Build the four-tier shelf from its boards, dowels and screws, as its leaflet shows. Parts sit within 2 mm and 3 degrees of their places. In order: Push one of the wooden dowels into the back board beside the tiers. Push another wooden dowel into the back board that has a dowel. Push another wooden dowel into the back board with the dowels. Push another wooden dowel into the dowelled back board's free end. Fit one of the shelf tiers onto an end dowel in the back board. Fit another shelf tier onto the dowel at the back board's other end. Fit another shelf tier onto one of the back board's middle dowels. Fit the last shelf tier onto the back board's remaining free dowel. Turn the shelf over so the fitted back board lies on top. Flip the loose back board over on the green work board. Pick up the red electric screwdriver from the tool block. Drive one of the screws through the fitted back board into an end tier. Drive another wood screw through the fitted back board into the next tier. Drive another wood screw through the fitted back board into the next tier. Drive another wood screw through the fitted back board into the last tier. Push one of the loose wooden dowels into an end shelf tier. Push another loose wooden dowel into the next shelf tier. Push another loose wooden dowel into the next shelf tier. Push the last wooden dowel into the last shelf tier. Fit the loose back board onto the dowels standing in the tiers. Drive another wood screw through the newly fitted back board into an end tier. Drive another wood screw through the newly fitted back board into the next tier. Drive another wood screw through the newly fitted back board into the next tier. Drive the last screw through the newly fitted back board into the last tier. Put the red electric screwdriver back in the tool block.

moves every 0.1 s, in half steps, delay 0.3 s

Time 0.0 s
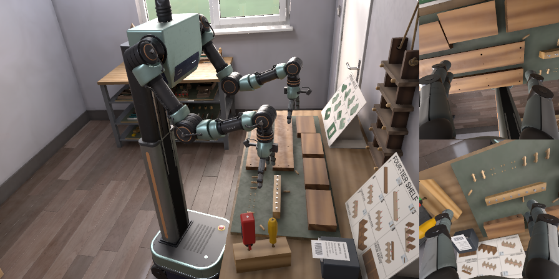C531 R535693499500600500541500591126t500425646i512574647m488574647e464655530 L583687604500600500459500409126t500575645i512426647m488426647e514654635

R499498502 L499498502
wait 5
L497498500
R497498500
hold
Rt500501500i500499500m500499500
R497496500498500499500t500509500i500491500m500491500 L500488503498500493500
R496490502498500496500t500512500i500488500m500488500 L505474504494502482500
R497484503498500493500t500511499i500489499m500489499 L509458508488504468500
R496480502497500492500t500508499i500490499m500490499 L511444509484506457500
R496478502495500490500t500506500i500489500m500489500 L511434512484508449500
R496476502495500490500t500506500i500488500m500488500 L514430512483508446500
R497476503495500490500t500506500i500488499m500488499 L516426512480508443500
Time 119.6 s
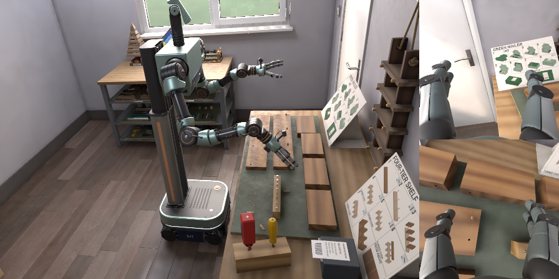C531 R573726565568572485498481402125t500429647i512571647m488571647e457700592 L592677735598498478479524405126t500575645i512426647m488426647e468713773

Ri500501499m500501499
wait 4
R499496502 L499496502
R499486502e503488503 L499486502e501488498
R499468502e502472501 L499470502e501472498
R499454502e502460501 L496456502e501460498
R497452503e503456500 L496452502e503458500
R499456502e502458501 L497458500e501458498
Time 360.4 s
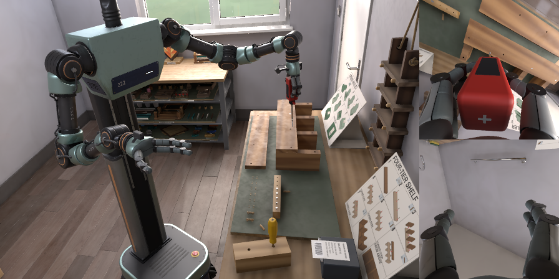C531 R461622428577499436564511576126t500428645i512571647m488571647e356657504 L582657605502600499479501598035t500525644i512473646m488473646e510617639

L499536510
L495522496
hold
hold
L496494502
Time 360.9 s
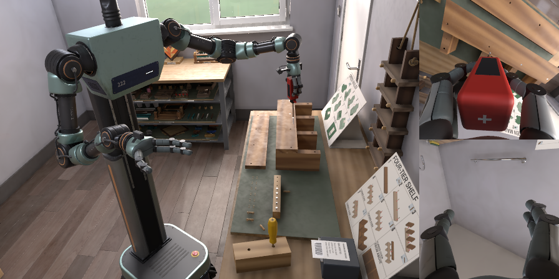C531 R461622428577499436564511576126t500428645i512571647m488571647e356657504 L586666617503600499476502597035t500525644i512473646m488473646e509617643

hold
hold
hold
hold
hold
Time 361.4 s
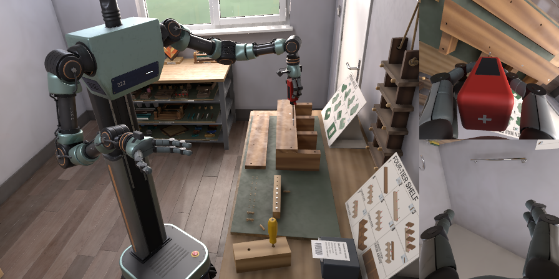C531 R461622428577499436564511576126t500428645i512571647m488571647e356657504 L586666617503600499476501597035t500525644i512473646m488473646e509617643

hold
L491494498497500503500
L487496497495500506500
L488496495495500506500
L490500496
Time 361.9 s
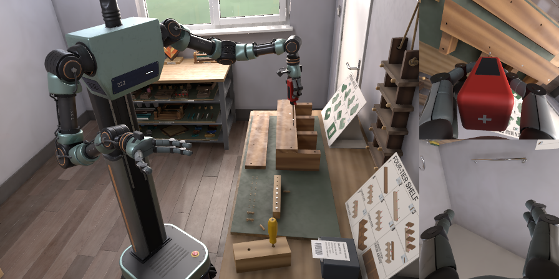C531 R461622428577499436564511576126t500428645i512571647m488571647e356657504 L585666616502600499476502597035t500525644i512473646m488473646e509617643

L494502498499500502500
L496504499
L497504500
L496506499
L494506500
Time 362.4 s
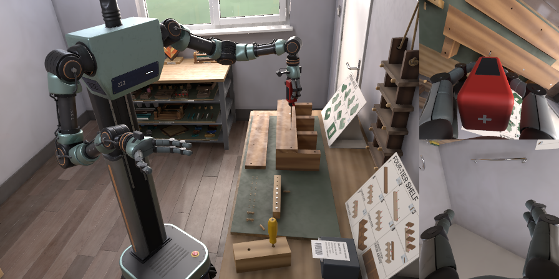C531 R461622428577499436564511576126t500428645i512571647m488571647e356657504 L584668616499600496476503597035t500525644i512473646m488473646e509617642

L494504500
L494504500
L496506499
L496510499
L497496500
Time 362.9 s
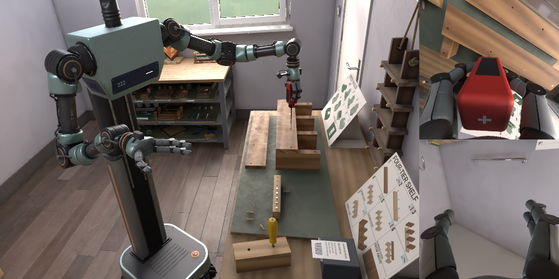C531 R461622428577499436564511576126t500428645i512571647m488571647e356657504 L584670616499600496476503597035t500525644i512473646m488473646e509618642

hold
Lt500466484i500528491
L496494499
hold
hold
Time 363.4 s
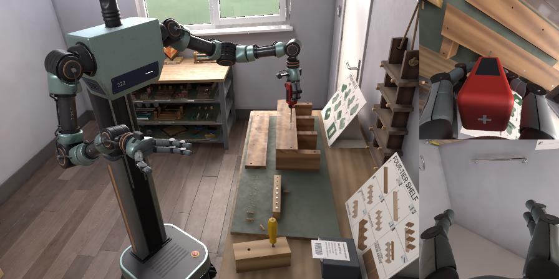C531 R462622428577499436564511576126t500428645i512571647m488571647e356657504 L584671616499600496476503597035t500525644i512473646m488473646e509618642

hold
hold
L497498500501500498500
L496502499
L496504499
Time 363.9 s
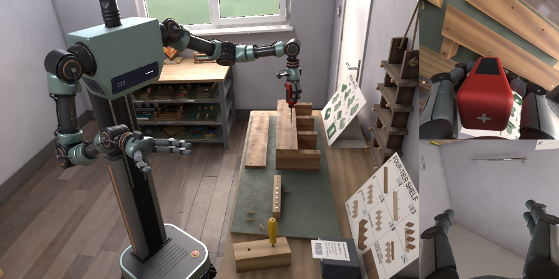C531 R461622428577499436564511576126t500428645i512571647m488571647e356657504 L584670615499600496476503597035t500525644i512473646m488473646e509618642

L496506499
L494506500500500500500
L494506500
L497506500
L497506500
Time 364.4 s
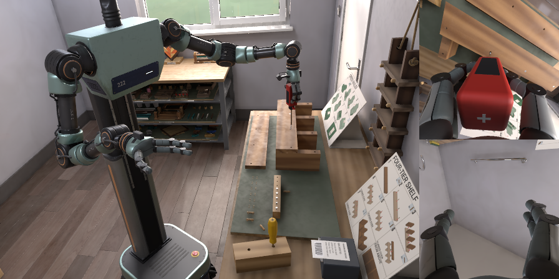C531 R461622428577499436564511576126t500428645i512571647m488571647e356657504 L584673615499600497476503597035t500525644i512473646m488473646e508619641

L496504499
L496504499
L496504499
L496504499
L494506500
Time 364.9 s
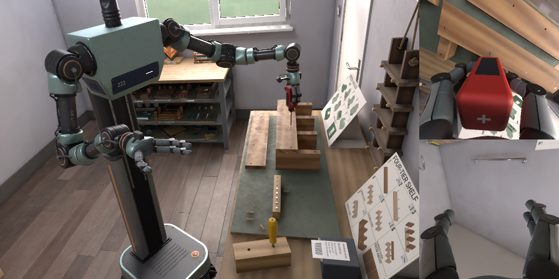C531 R461622428577499436564511576126t500428645i512571647m488571647e356657504 L584675615499600497476503597035t500525644i512473646m488473646e508620640

L497496500
hold
hold
hold
hold
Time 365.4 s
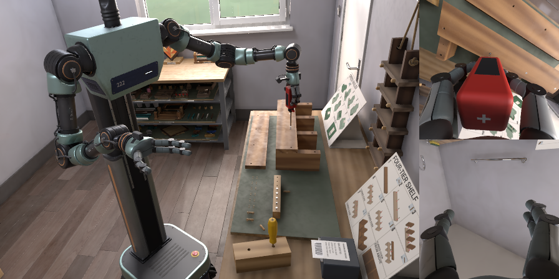C531 R461622428577499436564511576126t500428645i512571647m488571647e356657504 L584675615499600497476503597035t500525644i512473646m488473646e508620640

hold
hold
L497500500
L497504500
L497510500
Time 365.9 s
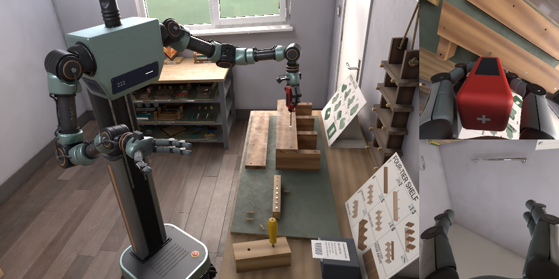C531 R461622428577499436564511576126t500428645i512571647m488571647e356657504 L584675615499600497476503597035t500525644i512473646m488473646e508620640

L496516499
L497520500
L499522502
L499524502
L499526502t500467484i500529489m500528490
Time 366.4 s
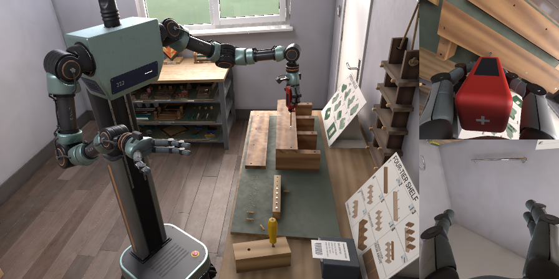C531 R460622427577499436564510576126t500428645i512571647m488571647e356657504 L584676615500600497476503597035t500525644i512472646m488473646e508620640

L497528503
hold
hold
L499528504
hold
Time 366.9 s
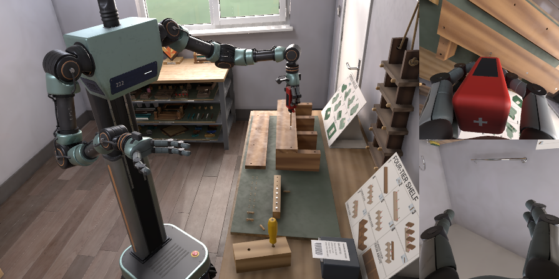C531 R460622427577499436564510576126t500428645i512571647m488571647e356657504 L584676615500600497475503597035t500524644i512472646m488472646e508621639

L497528503
hold
L497528503
hold
L497528503
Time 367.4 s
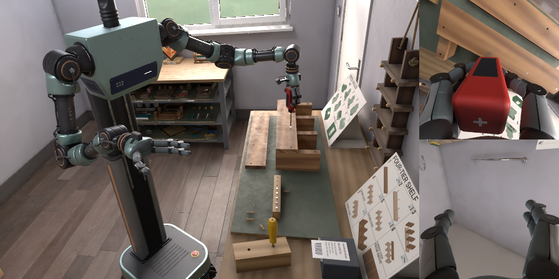C531 R460622427577499436564510576126t500428645i512571647m488571647e356657504 L584677615501600497475503597035t500524643i512472646m488472646e508621639

L497528503
L497528503
L497530503
hold
hold
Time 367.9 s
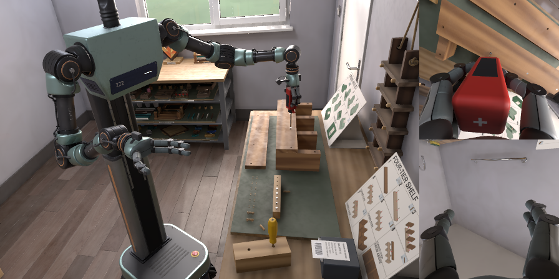C531 R460622427577499436564510576126t500428645i512571647m488571647e356657504 L584677615501600497475503597035t500524643i512472646m488472646e508621639

hold
L497530503
hold
hold
L497530503
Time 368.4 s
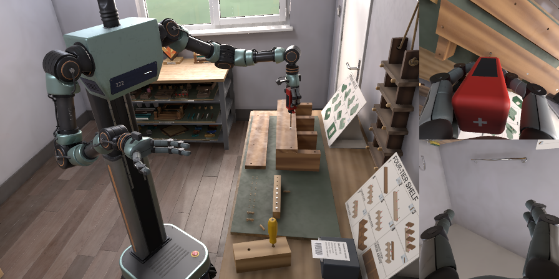C531 R460622427577499436564510576126t500428645i512571647m488571647e356657504 L584678615501600497475503597035t500524643i512472646m488472646e508621639

hold
L497530503
hold
hold
L497530503
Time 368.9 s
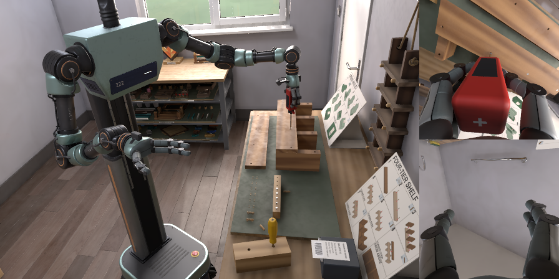C531 R460622427577499436564510576126t500428645i512571647m488571647e356657504 L584678615501600497475503597035t500524643i512472646m488472646e508621639

hold
L497530503
hold
L497530503
hold
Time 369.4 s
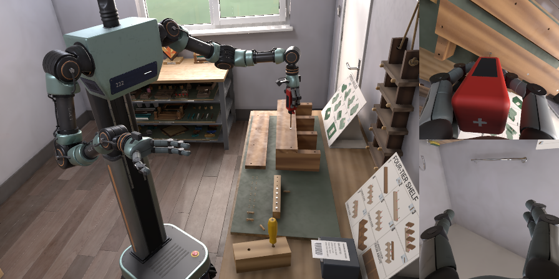C531 R460622427577499436564510576126t500428645i512571647m488571647e356657504 L584678615501600497475503597035t500524643i512472646m488472646e508621639

L497530503
hold
L497530503
hold
L497530503
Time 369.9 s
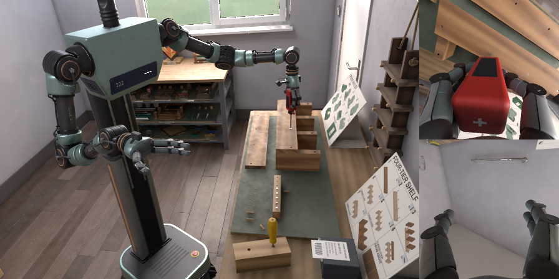C531 R460622427577499436564510576126t500428645i512571647m488571647e356657504 L584679615501600497475503597035t500524643i512471646m488472646e508622638

hold
L497530503
hold
L497530503
hold
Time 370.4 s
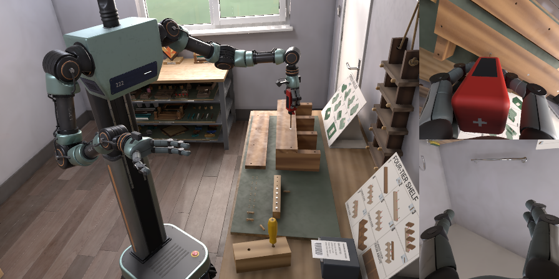C531 R460622427577499436564510576126t500428645i512571647m488571647e356657504 L584679615501600497474503597035t500524643i512471646m488472646e508622638

L497530503
hold
L497530503
hold
L497530503
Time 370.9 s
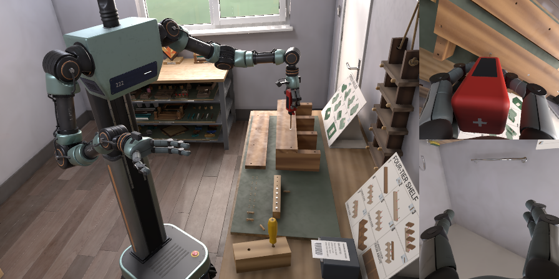C531 R460622427577499436564510576126t500428645i512571647m488571647e356657504 L584680615501600497474503597035t500524643i512471646m488472646e508622638

hold
hold
L497532503
hold
L497530503
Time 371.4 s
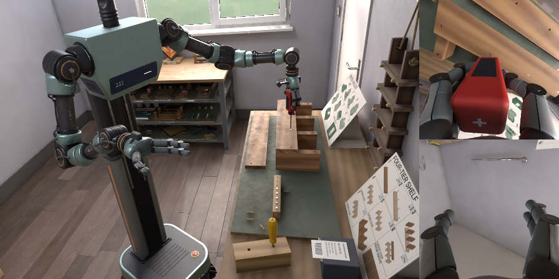C531 R460622427577499436564510576126t500428645i512571647m488571647e356657504 L584680615501600497474503596035t500524643i512471646m488472646e508622638

hold
hold
L497532503
hold
hold
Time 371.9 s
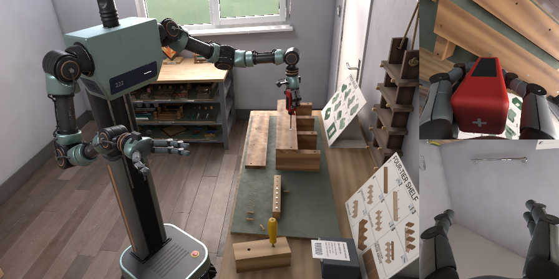C531 R460622427577499436564510576126t500428645i512571647m488571647e356657504 L584680615501600497474503596035t500524643i512471646m488472646e508622638

Rt500509500i500492500m500492500 L497512503
Rt500513500i500488500m500488500 L497492503
Rt500512500i500489500m500489500 L500478503
Rt500508500i500489500m500489500 L500468503
Rt500505500i500489500m500489500 L494468500
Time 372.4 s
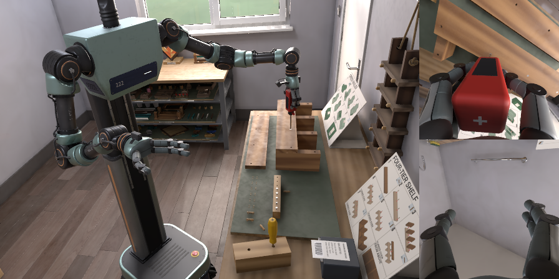C531 R461622427577499436564510576111t500435645i512564647m488564647e356657504 L584679615500600497474503597035t500524644i512472646m488472646e508622639

Rt500505500i500489500m500489500
Rt500506500i500489500m500489500
Rt500507500i500490500m500490500
Rt500508500i500495500m500495500
Rt500508500i500496500m500496500
